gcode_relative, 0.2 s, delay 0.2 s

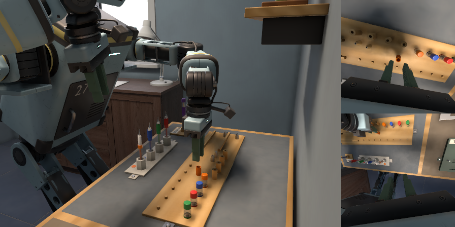R 357 -278 283, 0 24 -97, 24 -94 -24, 26. L 522 -74 66, -1 0 -100, 0 -100 0, 26. Base. Camera 742 -757 414, -39 87 -30, 92 40 -2

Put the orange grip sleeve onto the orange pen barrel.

G4 P0
